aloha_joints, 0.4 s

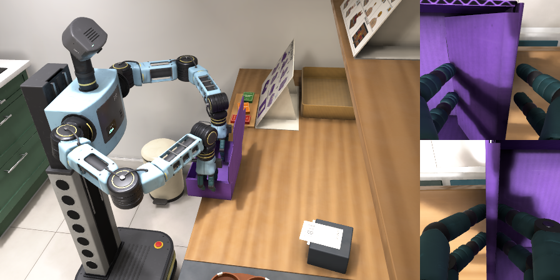R joints 78 35 -77 95 -100 97 150, 491 -127 916, 1 0 -100, 2 100 0, 3, tips 18 -8 130, 19 11 130, -19 10 131, -19 -8 131. L joints 87 32 -91 92 -92 87 150, 493 105 901, 0 0 -100, 1 100 0, 63, tips 19 35 131, 19 -44 131, -19 -45 131, -19 36 131. Torso joints 662. Base. Camera 736 -1126 1838, -18 80 -58, 98 18 -6
[1.525, 0.552, -1.596, 1.609, -1.610, 1.521, 2.616, 0.57, 0.019, 0.035, 0.131, 0.019, -0.044, 0.131, -0.019, -0.045, 0.131, -0.019, 0.036, 0.131, 1.354, 0.611, -1.338, 1.666, -1.746, 1.688, 2.610, 0.03, 0.018, -0.008, 0.130, 0.019, 0.011, 0.130, -0.019, 0.010, 0.131, -0.019, -0.008, 0.131, 0.662, 0.000, 0.000, 0.000]

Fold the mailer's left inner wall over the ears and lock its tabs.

[1.532, 0.556, -1.624, 1.605, -1.606, 1.499, 2.610, 0.50, 0.019, 0.027, 0.131, 0.019, -0.044, 0.131, -0.019, -0.045, 0.131, -0.019, 0.029, 0.131, 1.347, 0.612, -1.343, 1.663, -1.750, 1.681, 2.604, 0.00, 0.018, 0.011, 0.120, 0.019, -0.021, 0.109, -0.019, -0.023, 0.109, -0.019, 0.026, 0.107, 0.662, 0.000, 0.000, 0.000]
